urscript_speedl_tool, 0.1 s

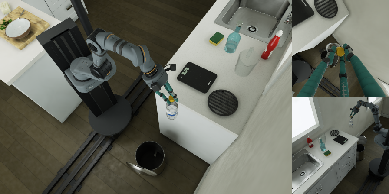R 38 924 478, 44 87 -23, 76 -49 -42, 32. Base. Camera 2110, -9 88 47, 100 10 0

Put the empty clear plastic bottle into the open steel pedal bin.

speedl(in_tool([0.000, 0.000, 0.000, 0.00, 0.00, 0.00]), a=5)
rq_move(255)
set_base([0.058, -0.152, -0.32])
